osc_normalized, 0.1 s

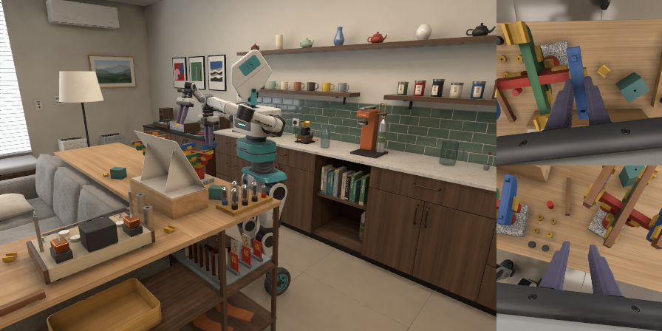R 439 -337 341, 38 15 -91, 36 -93 0, 32. L 403 55 260, 0 0 -100, -36 93 0, 19. Base. Camera 1136 1720 661, -49 -82 -28, -86 52 0

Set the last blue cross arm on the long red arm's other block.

[0.000, 0.000, 0.000, 0.000, 0.000, 0.000, 0.50, 0.000, 0.000, -0.027, 0.000, 0.000, 0.000, 0.87, 0.000, 0.000, 0.000]
